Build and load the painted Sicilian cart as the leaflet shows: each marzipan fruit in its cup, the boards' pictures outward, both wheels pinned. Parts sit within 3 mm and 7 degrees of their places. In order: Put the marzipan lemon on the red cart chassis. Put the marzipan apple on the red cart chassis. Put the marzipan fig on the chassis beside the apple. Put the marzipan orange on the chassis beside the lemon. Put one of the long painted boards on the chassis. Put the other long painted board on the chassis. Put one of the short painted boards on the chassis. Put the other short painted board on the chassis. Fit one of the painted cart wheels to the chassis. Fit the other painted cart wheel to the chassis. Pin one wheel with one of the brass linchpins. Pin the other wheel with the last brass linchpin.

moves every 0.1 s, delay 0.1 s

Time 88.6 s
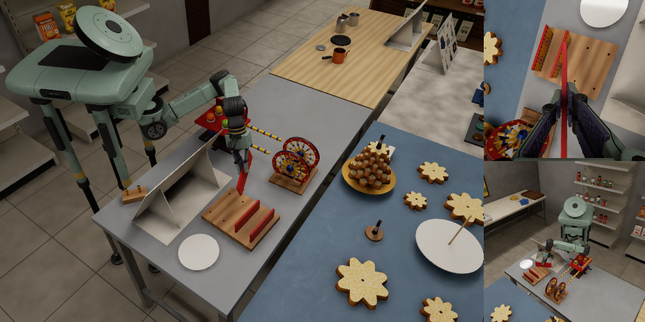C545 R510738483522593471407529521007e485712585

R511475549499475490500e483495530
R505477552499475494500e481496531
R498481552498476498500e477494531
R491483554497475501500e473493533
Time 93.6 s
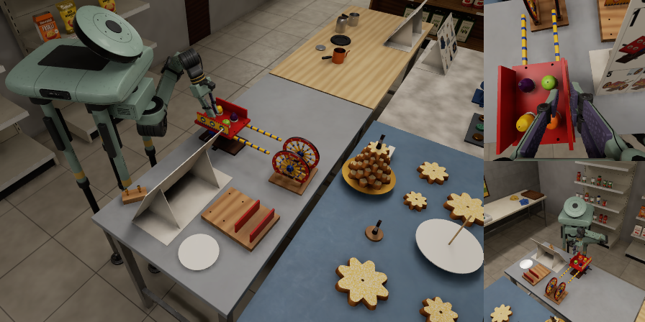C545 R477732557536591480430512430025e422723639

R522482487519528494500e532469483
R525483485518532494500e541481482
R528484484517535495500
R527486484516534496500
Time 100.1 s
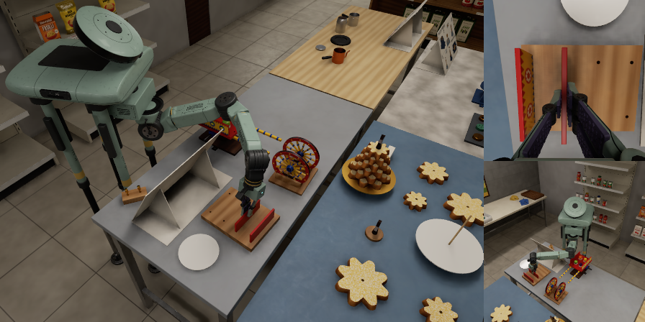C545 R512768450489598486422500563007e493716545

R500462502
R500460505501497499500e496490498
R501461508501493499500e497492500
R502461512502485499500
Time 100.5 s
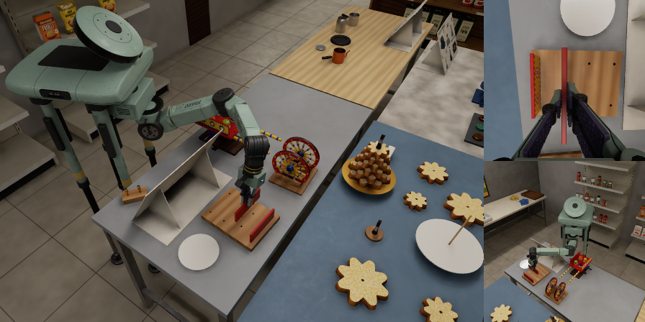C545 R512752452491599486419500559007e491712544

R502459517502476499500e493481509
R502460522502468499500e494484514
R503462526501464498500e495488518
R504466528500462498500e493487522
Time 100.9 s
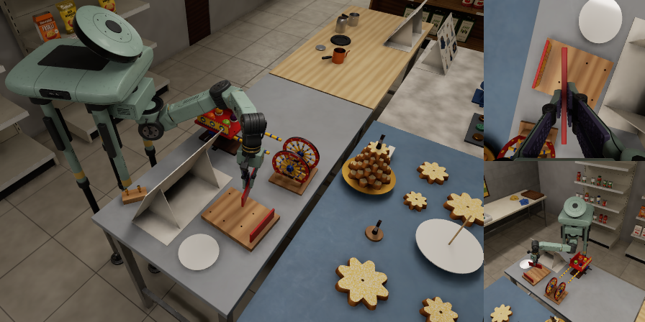C545 R513735461499599486402502519007e488705550

R503470529499461498500e494490523
R504474531498460498500e494490526
R504478531497461498500e496496526
R503481531496462498500e494495527
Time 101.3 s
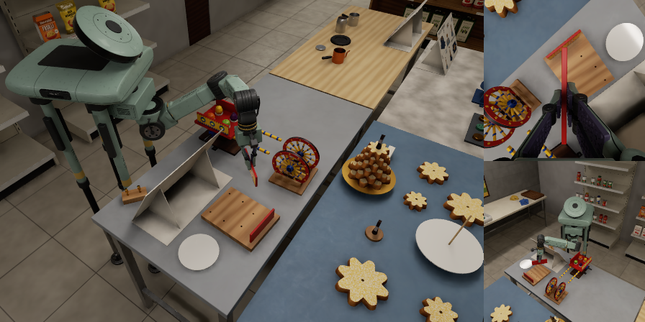C545 R514723474511598485408504462007e486701562

R503485532495462499500e490493529
R503486533494462499500e492498529
R502488534493463499500e492500529
R503491535492462499500
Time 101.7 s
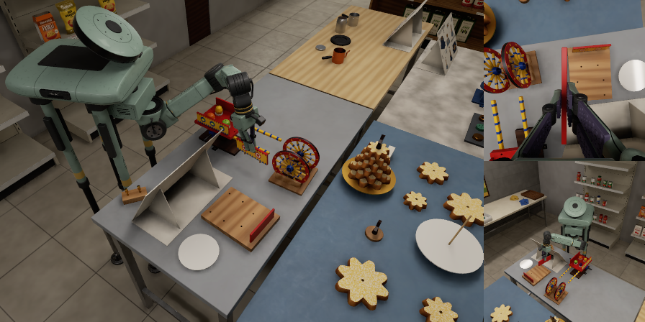C545 R516717488521597485442500419007e482700574

R502493536491462500500
R501495536491463500500e485498532
R501496537491463501500e491506529
R501499540491462501500e489507530
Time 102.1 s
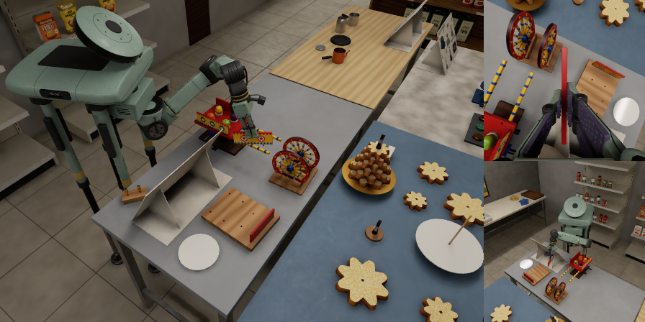C545 R516715503530594486494487401007e476699589

R500501541491462502500
R498503543491462503500
R497505544493463504500
R496509547496464507500
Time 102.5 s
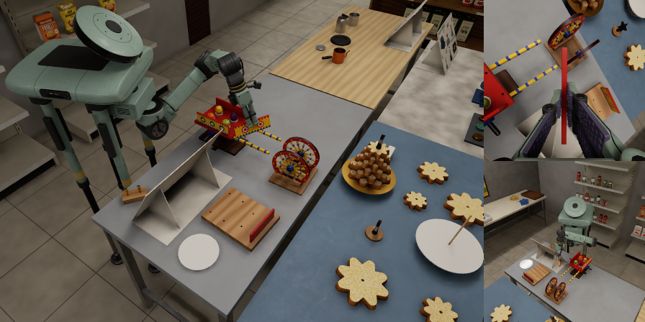C545 R516716522533594491547476415007e467699602

R494512548500466509500
R493515545503474510500
R492516541506483510500e488502513
R489521542507491510500e490508515
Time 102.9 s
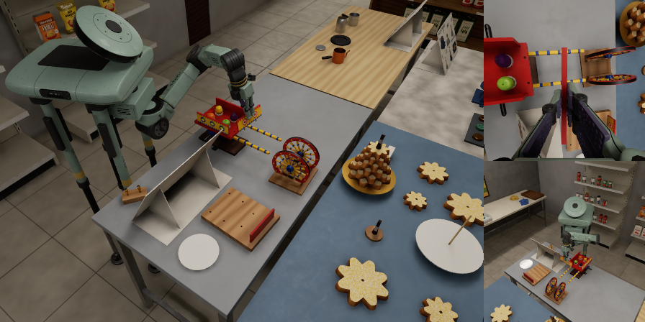C545 R513722541521598505579486440007e459699610

R487526541507497510500e484506518
R486531535506499508500e481508520
R486531526
R489527517502500502500
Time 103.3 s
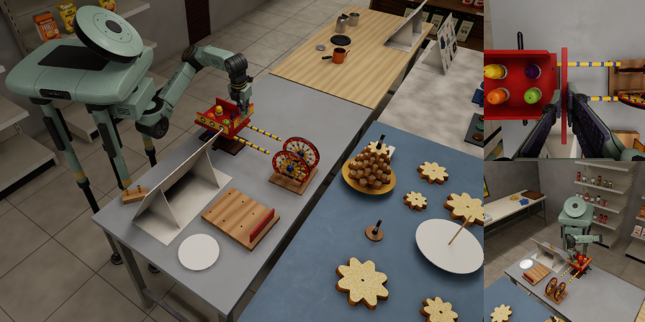C545 R507735556511599513581499442007e452703618

R493518509
R497509503
hold
R500500500
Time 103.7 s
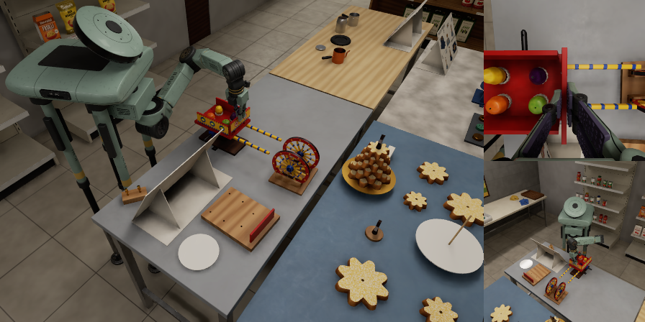C545 R505740558510599514581500442007e450706621

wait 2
R499501500
R498503501
R498504502
R498505502
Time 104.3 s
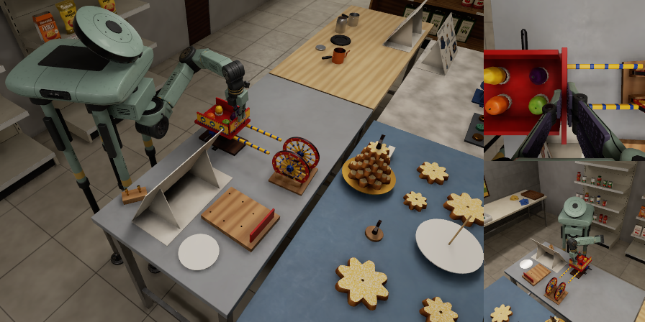C545 R504741559510599514581500442007e450706622

R499505501
R500505501
R500505500
R500506500
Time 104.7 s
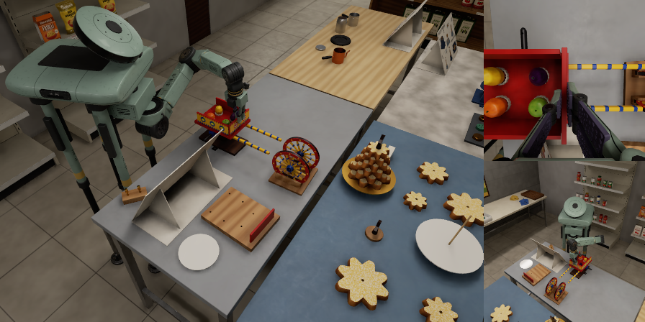C545 R504743559510599514581500442007e449707622

R500506500
R500505500
R500502500500499499500
R500501500
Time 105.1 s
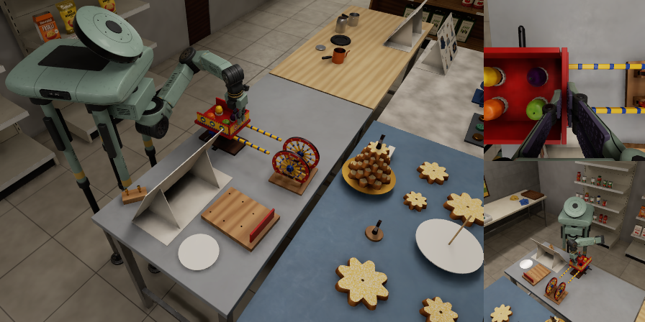C545 R504745559510598514582500442007e449708623

hold
R500501500
R500501500500500500511
hold
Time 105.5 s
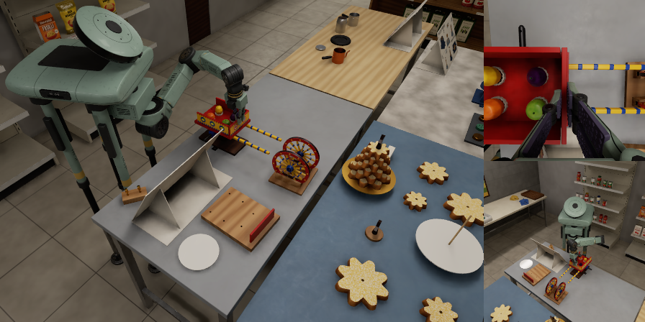C545 R504745559510598514582500442009e449708623

hold
hold
hold
hold
R500492500
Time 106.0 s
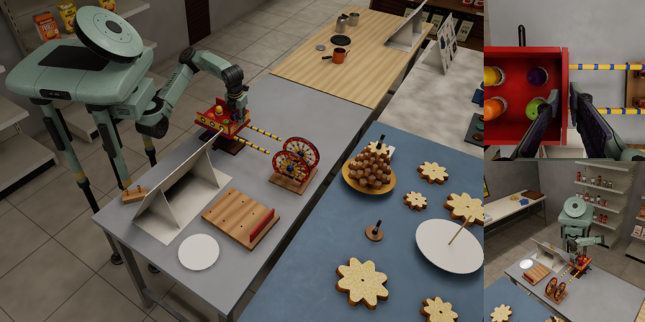C545 R504745559510598514582500442018e449708623

R500484500
R500480500500502500500
R500479499499505500500
R501481498499509498500
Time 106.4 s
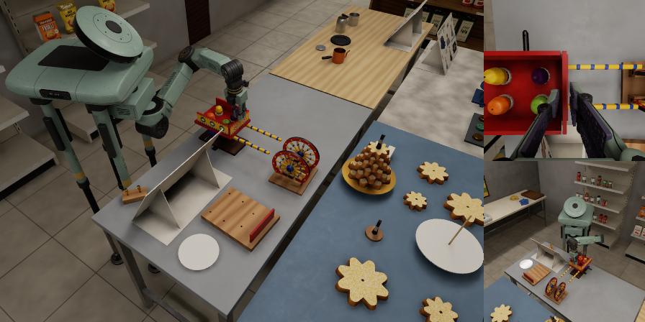C545 R504737559511599513580499440018e449705622

R501483496499514496500
R502481493499521494500
R502479490499526491516e505511504
R503478488501530489500e499505504
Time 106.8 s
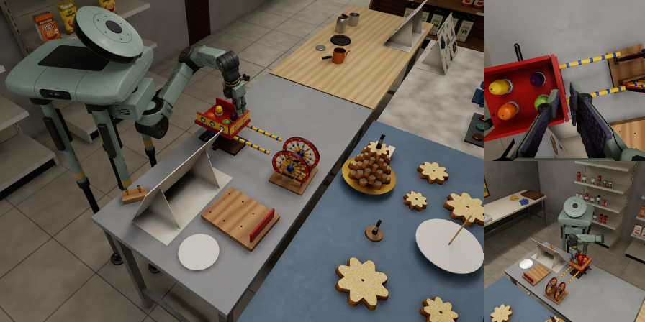C545 R505729556523597507559492420018e449707623

R503479486504532488500e494497502
R502480485507534489500e498498500
R503482484509534490500
R503483483511534492500
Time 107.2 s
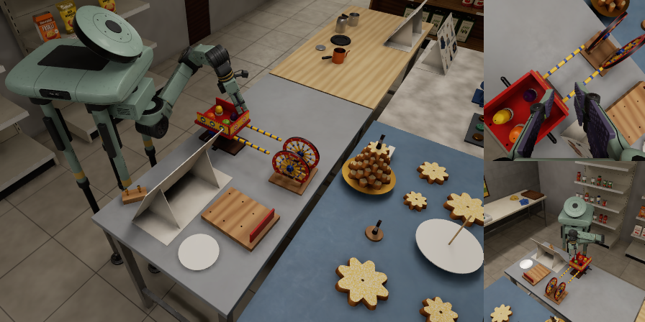C545 R506720550540592500512494401034e449707623

R503484483512533495500
R502484482513534498500
R502486482513534500500
R502486480512535503500e511488484
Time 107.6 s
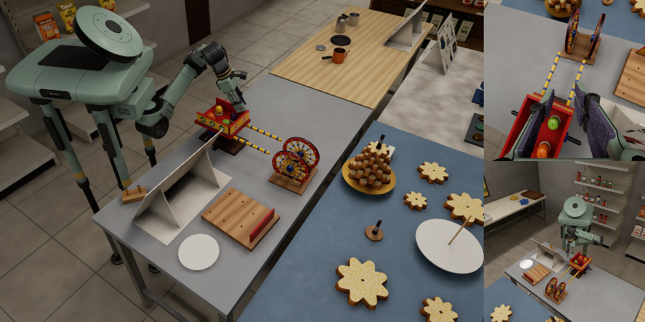C545 R507713542542591495463513408034e456706617

R502487480510534506500e511487482
R502487480507534509500
R503488480504533511500
R503489479501532511500
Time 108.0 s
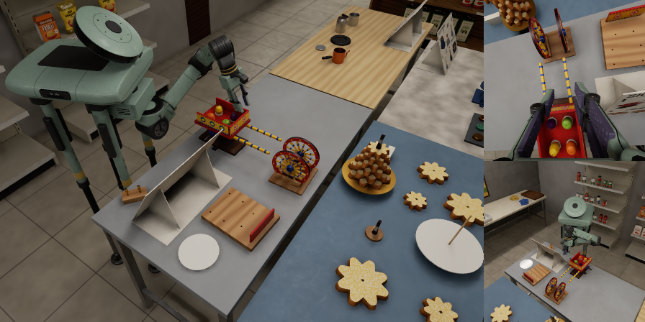C545 R508708534526596488422514439034e464703608

R502489479498530511500e517495478
R502490480497526509500e512494481
R502491483496520506500
R502494486497514503500
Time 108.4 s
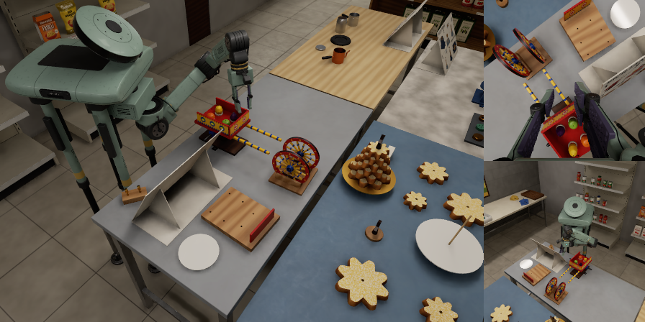C545 R509703525507597478404500473034e471702599

R502496490498509502500
R501498495499505501500
hold
hold
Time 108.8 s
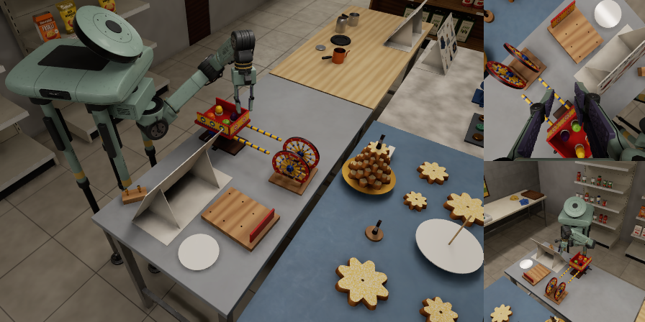C545 R509702523502597476402498482034e474702596

hold
R500500499
R501502497500501500500
R503506489499504502500e504501495
R506513479497508504500e508502490
